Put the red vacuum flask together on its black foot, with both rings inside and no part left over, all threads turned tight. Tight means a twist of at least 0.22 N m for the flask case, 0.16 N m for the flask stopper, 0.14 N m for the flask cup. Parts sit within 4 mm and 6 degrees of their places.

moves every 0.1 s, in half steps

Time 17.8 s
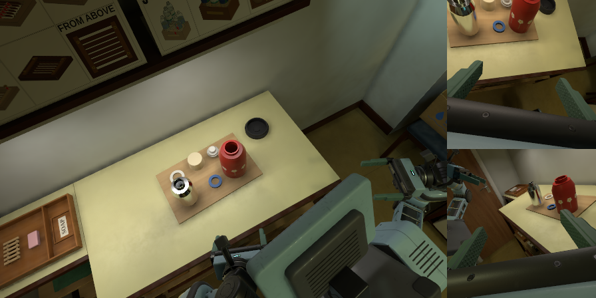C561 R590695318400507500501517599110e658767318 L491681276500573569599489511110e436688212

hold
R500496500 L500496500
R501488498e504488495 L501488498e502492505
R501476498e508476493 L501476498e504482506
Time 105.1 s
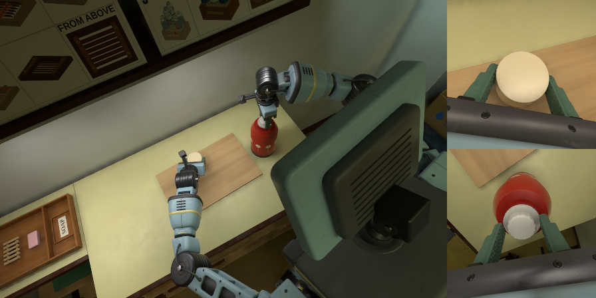C561 R517710389500600500466500594053e593670383 L439754373498567574600500503069e452710257

R500500500499398502500
R500500500500396500500
R500500500500396500500
R500500500499396502500
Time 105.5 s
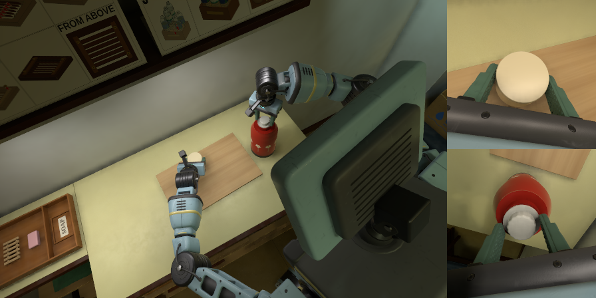C561 R517710389500600500410500543053e593670383 L439754373498567574600500503069e452710257

R500500500497396501500
R500500500498398499500
R500500500500398500500
R500500500499402502500
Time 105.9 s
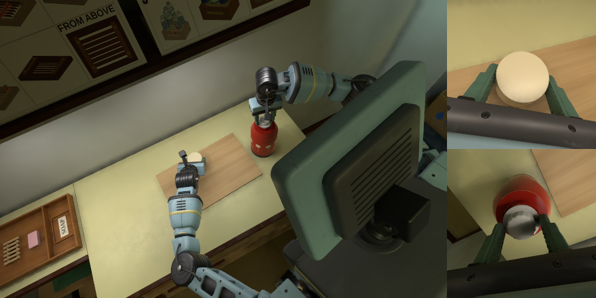C561 R517710389501600500406500467053e592670383 L439754373498567574600500503069e452710257

R500500500499424502500
R500500500500454500500
R500500500500478500500
hold
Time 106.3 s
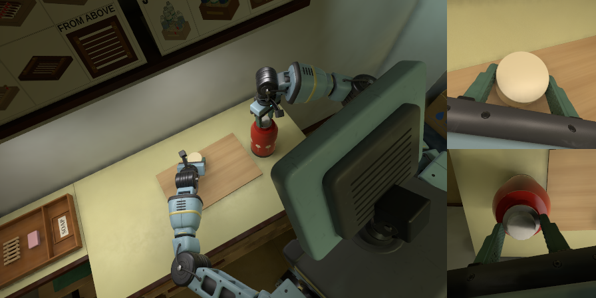C561 R517710389500600500426500433053e593670383 L439754373498567574600500503069e452710257

hold
R500500500500500500460
R500500500500500500460
R500500500500502500460
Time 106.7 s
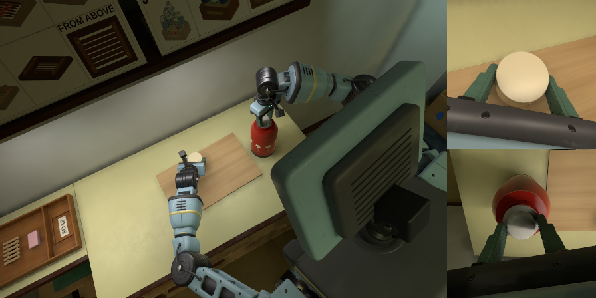C561 R517710389500600500426500432039e593670383 L439754373498567574600500503069e452710257

R500500500500502500461
R500502500500504500500
R500502500501528498500
R500504500501558498500
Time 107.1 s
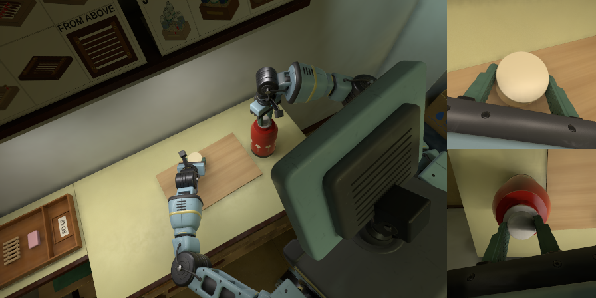C561 R517710389500600500420500440038e593670383 L439754373498567574600500503069e452710257

R500506500501584498500
R500508500501598498500
R500508500501604498500
R500508500502606496500
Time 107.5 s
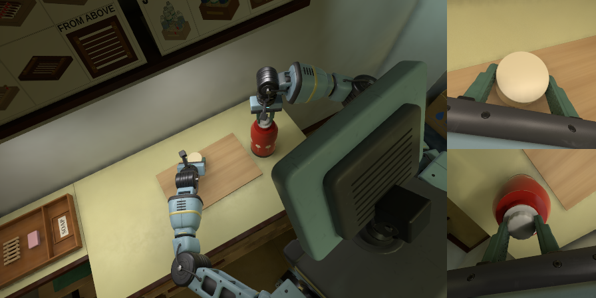C561 R517710389499600499400499505038e593671383 L439754373498567574600500503069e452710257

R500508500502606496500e500496500
R500508500502604496500
R500508500499604497500
R500508500499606497500
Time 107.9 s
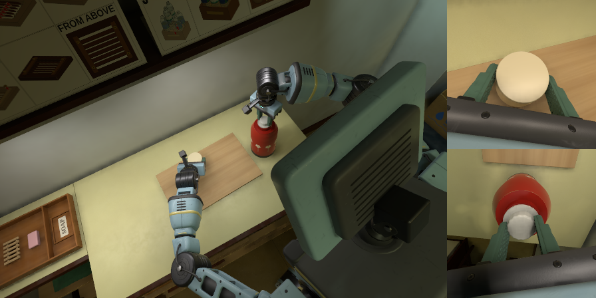C561 R517711389500600500433499574038e593670383 L439754373498567574600500503069e452710257

R500508500499606497500
R500508500499606497500
R500510500499606497500
R500512500499606497500
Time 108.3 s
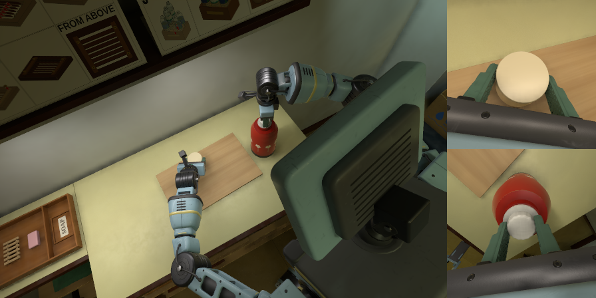C561 R517711389500600500507500600038e593670383 L439754373498567574600500503069e452710257

R500512500501606498500
R500514500501604498500
R500516500501604498500
R500518500501606498500
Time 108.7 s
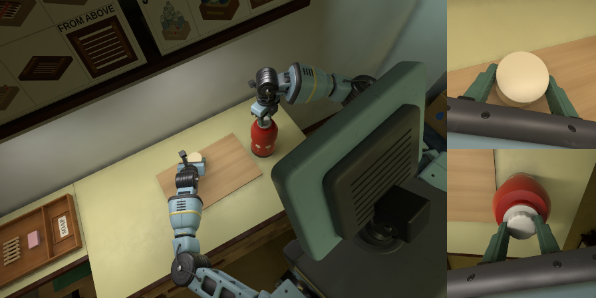C561 R517711389500600500576500565038e593671383 L439754373498567574600500503069e452710257

R500518500501606498500
R500518500501606498500
R500520500499606497500
R500520500499606497500e500502500
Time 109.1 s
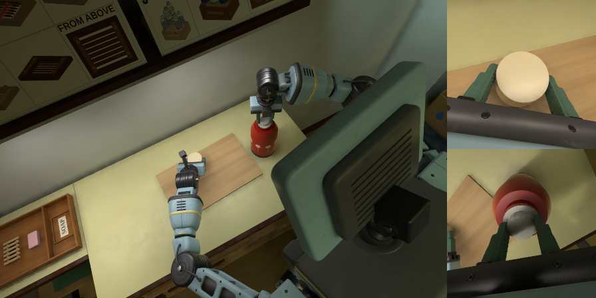C561 R517711389499600500600501492038e593672383 L439754373498567574600500503069e452710257

R500520500499606497500
R500518500499602497500
R502518501499576497500
R502516501499546497500
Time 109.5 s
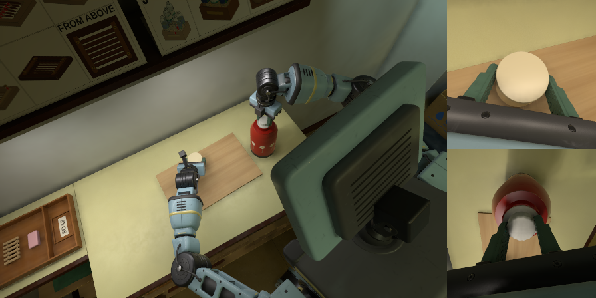C561 R517711389499600500572500430038e593671383 L439754373498567574600500503069e452710257

R502516501499522497500
hold
hold
R502506501499504497519 L501490503
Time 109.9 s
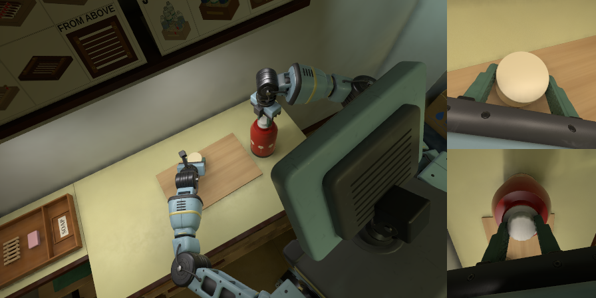C561 R517711389499600500565500424038e593671383 L439754373498567574600500503069e452710257

R502500501 L505476503
R502498501 L517456506
R503496499 L533440509500498500500
R503484499 L548428511
